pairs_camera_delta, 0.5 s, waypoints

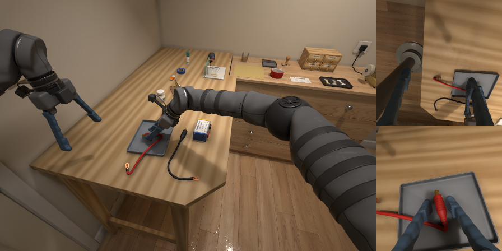R -162 35 760, -60 52 61, 17 -66 73, 33. L -342 20 559, 17 76 62, 27 -64 72, 124. Camera 564, 0 -74 -67

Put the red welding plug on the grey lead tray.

R: position x=+7 y=-10 z=-13 rotation rx=+0.0 ry=-0.1 rz=+0.2 | L: position x=+0 y=+0 z=+0
